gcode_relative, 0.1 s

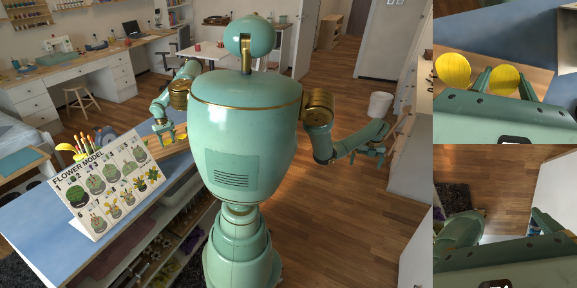R 350 -558 43, 0 -1 -100, 0 -100 1, 110. L 246 457 86, -14 -17 -98, -76 65 0, 55. Base. Camera -783 -187 876, 78 27 -57, 29 -95 -5

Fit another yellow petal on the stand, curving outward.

T2 G91 G1 X0.0 Y0.0 Z4.5 A0.0 B0.0 C0.0 S44.7
